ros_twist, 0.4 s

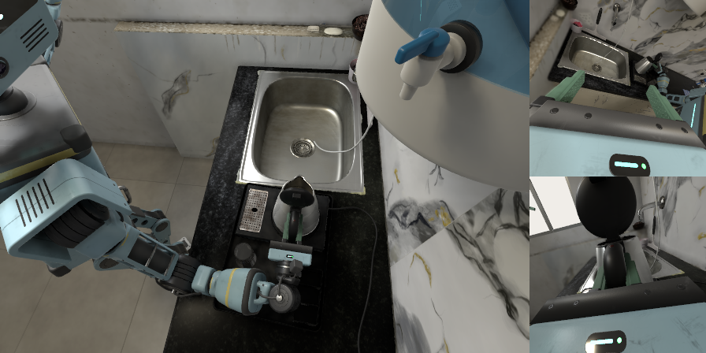R 436 -479 172, 72 67 17, 68 -74 0, 21. L 437 346 514, 45 -77 -45, -75 -60 27, 110. Camera 218 -695 926, 27 43 -86, 79 -61 -6

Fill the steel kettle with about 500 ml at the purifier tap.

right_twist: {linear: {x: -0.007, y: -0.007, z: 0.101}, angular: {x: 0.01, y: 0.00, z: -0.01}}
right_gripper: {position: 0.000}
left_twist: {linear: {x: 0.000, y: 0.000, z: 0.000}, angular: {x: 0.00, y: 0.00, z: 0.00}}
left_gripper: {position: 0.110}
